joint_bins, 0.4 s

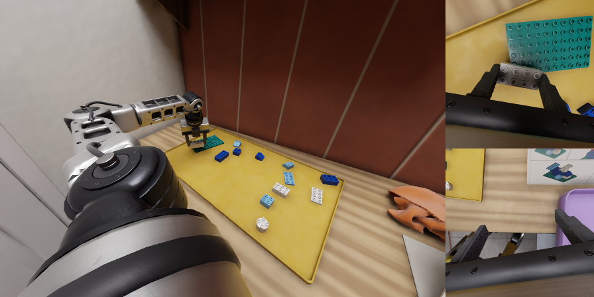R joints -22 142 56 129 -53 57 33, 327 -91 247, 27 22 -94, 64 -77 0, 110. L joints 100 110 -101 94 -108 81 61, 254 662 56, 7 27 -96, 97 -24 0, 62. Torso joints 328. Base. Head 62 34. Camera 81 79 420, 39 74 -56, 88 -47 0

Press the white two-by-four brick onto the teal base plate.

128 128 128 128 128 128 128 255 119 62 119 45 142 119 161 122 128 128 128 128 128 128
